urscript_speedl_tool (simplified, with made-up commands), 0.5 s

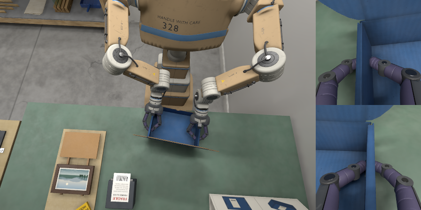R -34 797 113, -16 59 -79, -98 -1 20, 3, tips 0 -9 145, 0 10 147. L 202 791 63, -3 69 -73, -97 15 19, 4, tips 0 8 140, 0 -12 143. Base. Camera 824, 0 96 29, 100 -1 0

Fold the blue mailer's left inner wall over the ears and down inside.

right: speedl(in_tool([0.000, 0.001, 0.000, 0.00, 0.00, 0.00]), a=5)
right: rq_move(255)
right: set_thumb([0.000, 0.000, 0.000])
right: set_index([0.000, 0.000, 0.000])
left: speedl(in_tool([-0.002, -0.009, 0.004, -0.12, 0.02, -0.11]), a=5)
left: rq_move(255)
left: set_thumb([0.000, -0.011, -0.005])
left: set_index([0.000, 0.003, 0.000])
set_base([0.000, 0.000, 0.000])
